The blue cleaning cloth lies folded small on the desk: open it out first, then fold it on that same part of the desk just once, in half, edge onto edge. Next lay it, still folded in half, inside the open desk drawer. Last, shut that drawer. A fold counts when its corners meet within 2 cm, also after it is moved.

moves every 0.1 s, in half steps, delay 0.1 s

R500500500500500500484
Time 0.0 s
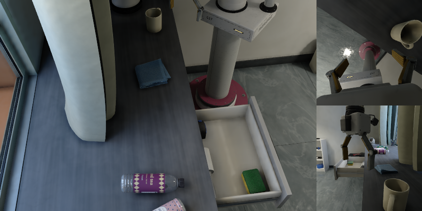C552 R529724558500600500422500563144

R492504474499498501500
R480510436497498503468
R466516396496496504500
R459520375493494504475
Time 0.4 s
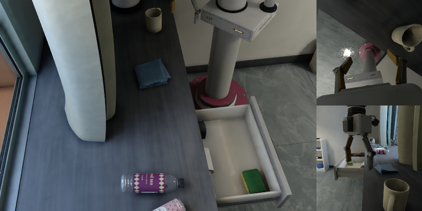C552 R527724553499600499422500563112

R456520366491494506500
R456520366491494506483
R456520366491494506500
R456522366491494506482
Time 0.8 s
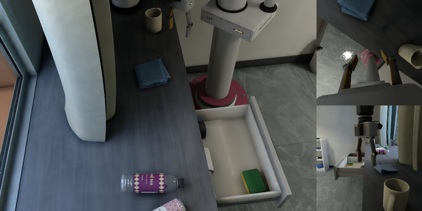C552 R520727533497600496420500560082

R456522366490494507500
R455522365490494507481
R455520365490494507500
R455520365491494506482
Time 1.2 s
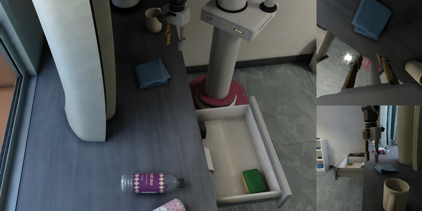C552 R514731512494600492418500557050

R456520366491494506500
R456520369491494506491
R460518382491494506500
R469516402491496506500
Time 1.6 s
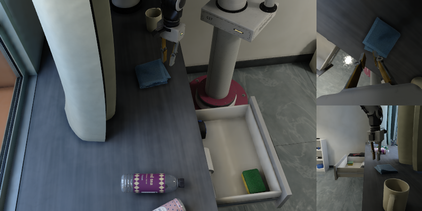C552 R507734491492599488416499555027

R478510432
R488506462
hold
hold
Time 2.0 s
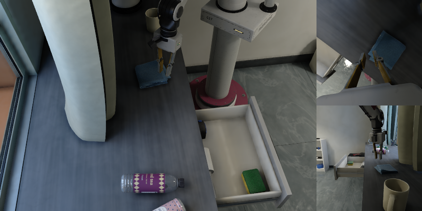C552 R503736481490598486416499554027

R499500499
hold
R500508500
R503540503507500502500
R506574506514502503500
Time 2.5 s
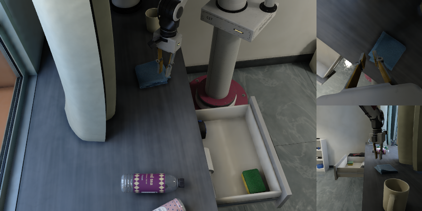C552 R503736480490598485416499554027

R507588507520502503500
R506578506517504503500
R504550504511502503500
hold
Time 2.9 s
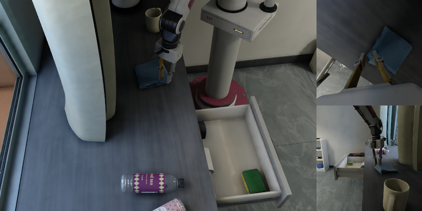C552 R504748481489599494416494555027

hold
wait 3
R501504501500500500493
hold
R503504503500500500485
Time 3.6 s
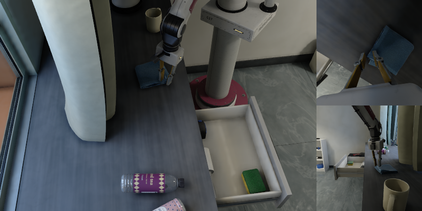C552 R504750481487599496417492555027

R501504501
R500504500500500500475
hold
R500504500
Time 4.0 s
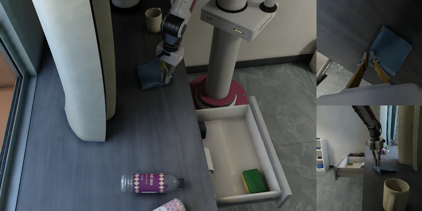C552 R504751482487599496417492555003

R501502501
R504498499
R520484495
R540470489
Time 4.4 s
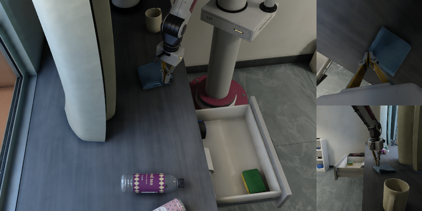C552 R504751482487599496417492555003

R555458485
R560456484
R545466489
hold
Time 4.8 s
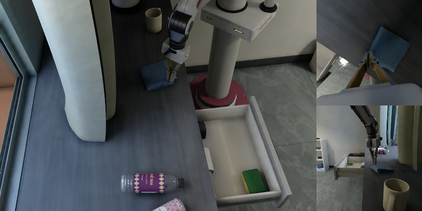C552 R511745480487599496417491555002

hold
R503498500500500497500
hold
hold
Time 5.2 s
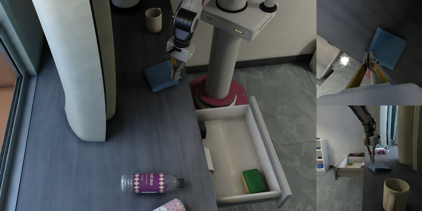C552 R515743479487599496417492555002

hold
R483474494492488497500
R468448487482478496500
R441422479475468500500
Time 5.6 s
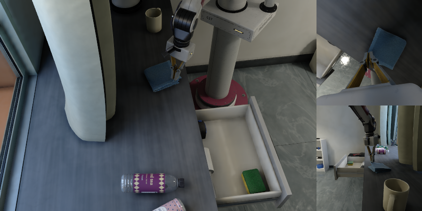C552 R514743479488599495416493554002

R424414474473466504500
R400424469477466511500
R383440466481468515500
R370470462484468518500
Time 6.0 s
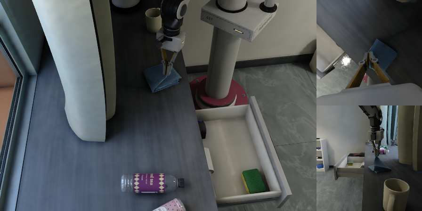C552 R506732476490598482409498541002

R366500463487468521500
R369534463490470521500
R380562466493472518500
R399590470497480511500
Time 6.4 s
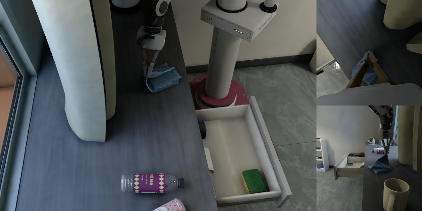C552 R484728470485595471403492523002

R420606475501488504500
R446606482504494499500
R468590490
R484560496
